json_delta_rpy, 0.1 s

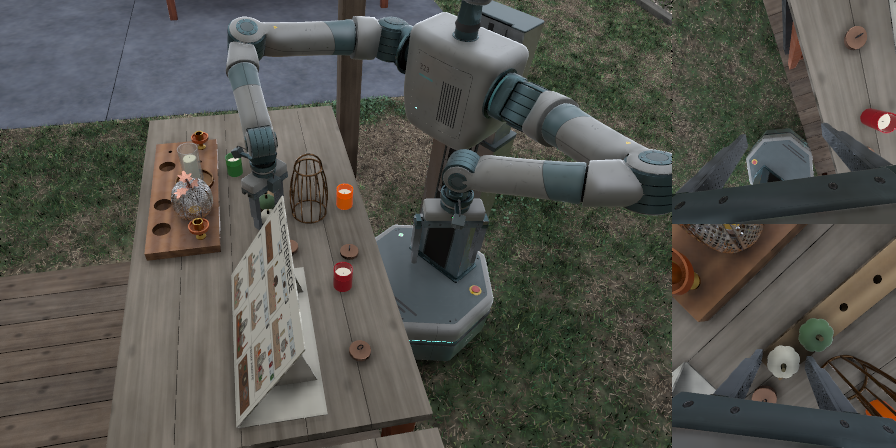R 636 -134 49, 0 0 -100, -99 -15 0, 74. L 467 342 149, 0 1 -100, 74 -67 -1, 128. Base. Camera 1231 776 1065, -49 -52 -70, -74 68 2

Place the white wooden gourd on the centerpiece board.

{"right": {"grip": 0.26}}
